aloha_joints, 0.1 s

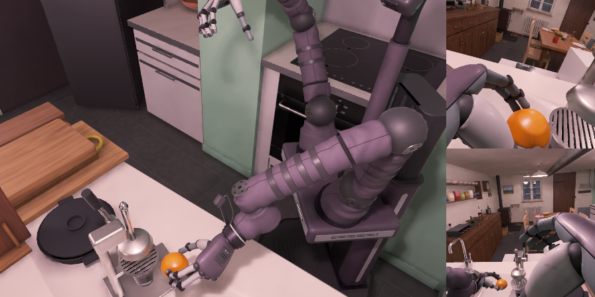R joints -107 -23 -50 84 -9 56 24, 427 -31 561, -14 76 -64, 80 46 38, 114, tips 15 -24 137, 21 109 141, 4 109 141, -13 110 136, -28 111 118. L joints -33 2 -45 119 60 -22 -9, 599 394 158, 74 -23 -63, -35 -93 -7, 54, tips 15 -5 140, 24 -72 140, 7 -77 140, -10 -36 57, -23 -36 52. Torso joints 493. Camera 525 845 953, -6 -74 -68, -100 8 1
[-0.568, 0.030, -0.792, 2.075, 1.046, -0.375, -0.163, 0.48, 0.015, -0.005, 0.140, 0.024, -0.072, 0.140, 0.007, -0.077, 0.140, -0.010, -0.036, 0.057, -0.023, -0.036, 0.052, -1.865, -0.407, -0.867, 1.472, -0.154, 0.970, 0.414, 1.00, 0.015, -0.024, 0.137, 0.021, 0.109, 0.141, 0.004, 0.109, 0.141, -0.013, 0.110, 0.136, -0.028, 0.111, 0.118, 0.493]

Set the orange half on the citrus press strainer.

[-0.569, 0.049, -0.791, 2.061, 1.062, -0.372, -0.160, 0.35, 0.015, -0.017, 0.139, 0.023, -0.063, 0.139, 0.006, -0.070, 0.138, -0.010, -0.036, 0.057, -0.023, -0.036, 0.052, -1.866, -0.407, -0.868, 1.472, -0.153, 0.970, 0.413, 1.00, 0.015, -0.024, 0.137, 0.021, 0.109, 0.141, 0.004, 0.109, 0.141, -0.013, 0.110, 0.136, -0.028, 0.111, 0.118, 0.493]
